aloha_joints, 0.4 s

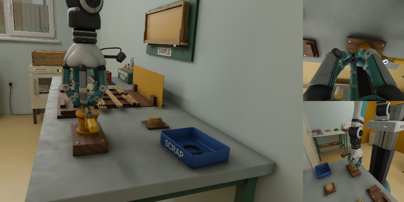R joints -19 46 114 0 20 162, 494 146 100, 0 0 -100, -80 -60 0, 21, tips 0 -19 147, 17 -6 146, 11 15 146, -10 14 146, -17 -6 146. Torso joints 888. Base. Camera 371 -467 257, 45 86 -24, 89 -45 6
[-0.324, 0.811, 1.985, 0.000, 0.346, 2.826, 0.13, 0.000, -0.019, 0.147, 0.017, -0.006, 0.146, 0.011, 0.015, 0.146, -0.010, 0.014, 0.146, -0.017, -0.006, 0.146, 0.888, 0.000, 0.000, 0.000]

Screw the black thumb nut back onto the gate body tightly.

[-0.323, 0.810, 1.986, -0.003, 0.348, 2.746, 0.14, 0.000, -0.020, 0.147, 0.018, -0.006, 0.146, 0.011, 0.016, 0.146, -0.010, 0.015, 0.147, -0.018, -0.006, 0.146, 0.888, 0.000, 0.000, 0.000]
